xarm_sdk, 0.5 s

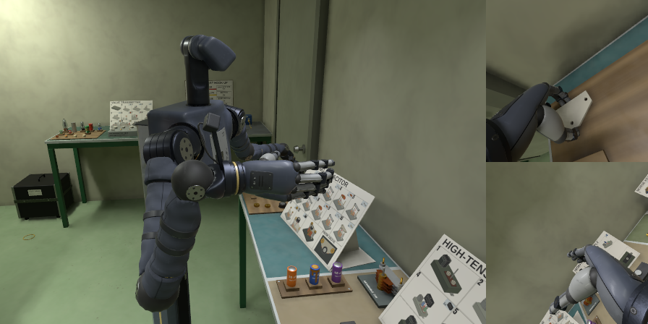R 423 -315 510, 32 95 -4, 95 -32 -1, 96, tips 15 -12 123, 21 106 124, 4 106 125, -13 107 122, -28 104 102. L 271 800 18, 0 0 -100, -88 -47 0, 55, tips 15 -10 125, 24 -80 125, 6 -80 126, -10 -40 66, -21 -39 59. Base. Camera 508 -933 711, -30 90 -32, 95 32 0
right.set_servo_cartesian([423.3, -314.9, 510.1, -159.1, -87.7, 50.3])
right.set_gripper_position(850)
right.move_thumb(14.9, -12.0, 123.1)
right.move_index(21.1, 105.6, 124.2)
right.move_middle(3.9, 106.3, 125.3)
right.move_ring(-12.5, 106.7, 121.6)
right.move_little(-28.1, 104.4, 102.2)
left.set_servo_cartesian([271.4, 799.8, 17.6, -180.0, -0.2, -62.1])
left.set_gripper_position(483)
left.move_thumb(15.1, -10.2, 124.6)
left.move_index(23.9, -79.7, 125.5)
left.move_middle(6.2, -79.8, 125.6)
left.move_ring(-9.7, -40.4, 65.9)
left.move_little(-21.3, -39.1, 59.5)
base.move(0.0, 0.0, 0.0)

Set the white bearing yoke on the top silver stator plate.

right.set_servo_cartesian([423.4, -314.8, 510.1, -159.1, -87.7, 50.3])
left.set_servo_cartesian([271.6, 800.0, 30.1, -180.0, -0.2, -62.1])
left.set_gripper_position(333)
left.move_thumb(15.9, -24.3, 122.5)
left.move_index(22.7, -72.8, 124.5)
left.move_middle(6.2, -72.9, 123.6)
left.move_ring(-9.7, -40.3, 60.6)
left.move_little(-20.3, -40.1, 54.2)
base.move(-0.1, 0.0, 0.0)
